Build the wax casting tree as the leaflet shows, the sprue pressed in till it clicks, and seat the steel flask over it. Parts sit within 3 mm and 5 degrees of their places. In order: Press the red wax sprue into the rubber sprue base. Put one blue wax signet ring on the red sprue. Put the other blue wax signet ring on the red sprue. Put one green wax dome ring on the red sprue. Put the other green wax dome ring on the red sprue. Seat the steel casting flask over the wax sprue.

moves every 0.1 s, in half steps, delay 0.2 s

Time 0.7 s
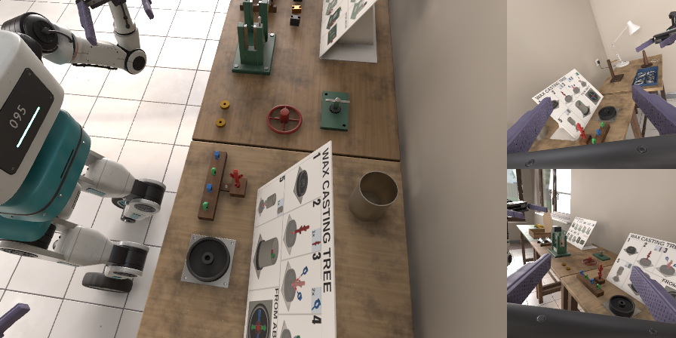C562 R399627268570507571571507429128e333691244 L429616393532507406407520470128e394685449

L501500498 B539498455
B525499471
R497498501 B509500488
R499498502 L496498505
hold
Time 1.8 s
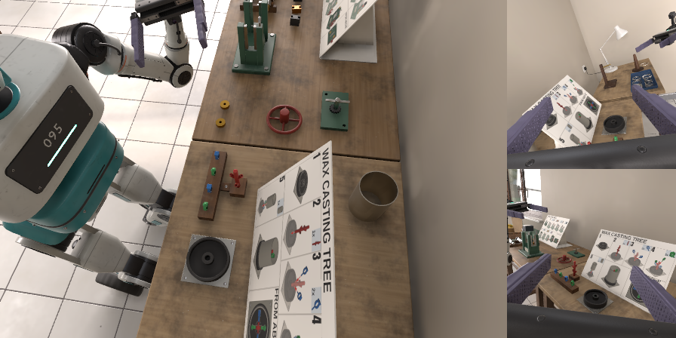C562 R406627256581507559558507419128e337691243 L455616374516507402403520485128e434685433

L532498480504492506460
L555498464506486510500
L577496450507480512460
L585500443509476513460
L585504441510472516463
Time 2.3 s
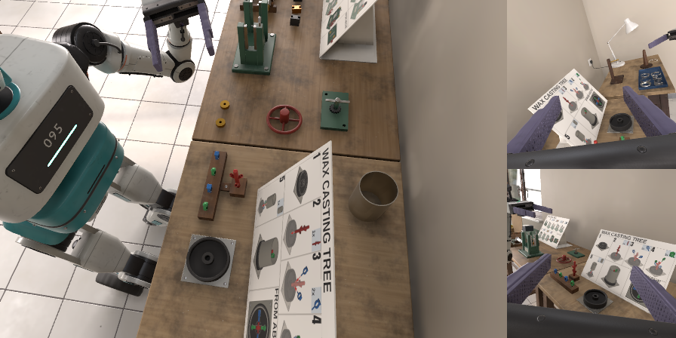C562 R406627256581507559558507419128e337691243 L465615368523512403403514479089e435682436

L583510442511470519500e535442525
L578516446511468519500e541440517
L571520452512468517500e542438509
L563524457512470517500
L554528461509470518500
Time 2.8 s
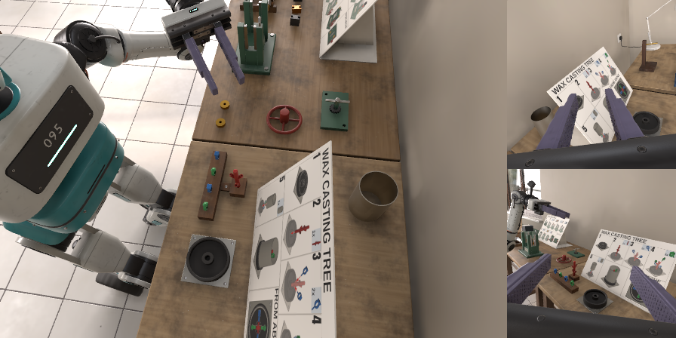C562 R406627256581507559558507419128e337691243 L487618352544528415411503455044e445667443

L545532466511468519500
L533538472511468519500
L523542475511470519500
L512546479511470519500
L504548482511470519500
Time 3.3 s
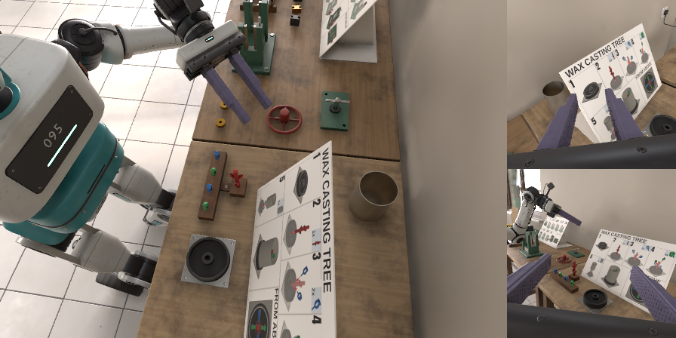C562 R406627256581507559558507419128e337691243 L500628342559546434428495431044e457654437

L492552485513472519500
L481556489513472519500e528470456
L471560491514472518500e523458469
L462562495513472519500e522456468
L452564499511470519500e520454463
